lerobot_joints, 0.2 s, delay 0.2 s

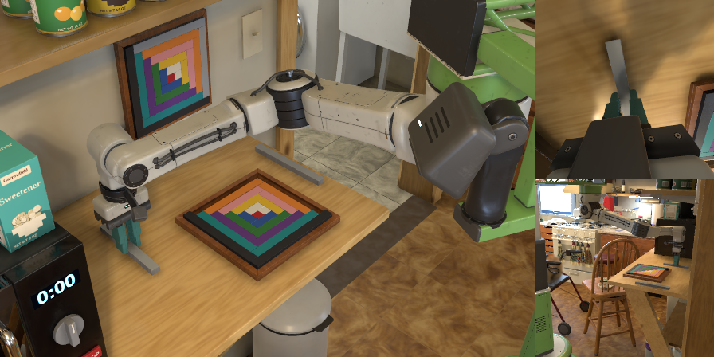R joints 75 77 -96 87 77 -84 80, 803 -356 1017, 0 0 -100, -91 -41 0, 20. Torso joints 574. Base. Camera 878 679 1921, -27 -75 -60, -94 34 0
{"j1.pos": 74.6, "j2.pos": 76.7, "j3.pos": -95.8, "j4.pos": 87.3, "j5.pos": 77.1, "j6.pos": -83.7, "j7.pos": 79.5, "grip.pos": 21, "t1.pos": 573.8, "forward.pos": 0.0, "left.pos": 0.0, "turn_left.pos": 0.0}

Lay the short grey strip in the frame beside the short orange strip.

{"j1.pos": 74.7, "j2.pos": 77.1, "j3.pos": -95.4, "j4.pos": 87.5, "j5.pos": 77.4, "j6.pos": -84.2, "j7.pos": 79.6, "grip.pos": 0, "t1.pos": 573.8, "forward.pos": 0.1, "left.pos": -0.1, "turn_left.pos": 0.0}
